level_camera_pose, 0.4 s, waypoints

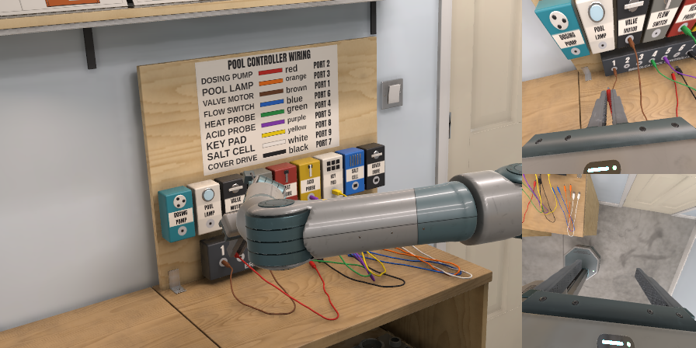R 764 223 1731, 0 100 0, 85 0 53, 128. L -94 632 1503, -31 72 63, 90 0 45, 10. Base. Camera 783, -2 29 96, 100 5 0
R691556683500600500585500553128 L476658626469572563590500545010 B500500500

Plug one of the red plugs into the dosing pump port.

R691556682500600500585500553128 L453649637467571562588500547000
